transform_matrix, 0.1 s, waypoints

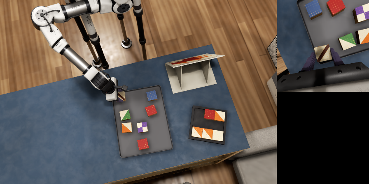R 529 -242 60, 15 24 -96, 84 -54 0, 49. Base. Camera 1032 -360 1433, -32 14 -94, 58 81 -7
matrix: 0.515 0.843 0.152 0.529 0.809 -0.537 0.237 -0.242 0.282 0.001 -0.959 0.060; gripper: 0.049
base: 0.000 0.000 0.000

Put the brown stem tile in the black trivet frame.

matrix: 0.523 0.840 0.145 0.585 0.804 -0.543 0.244 -0.197 0.283 -0.011 -0.959 0.077; gripper: 0.038
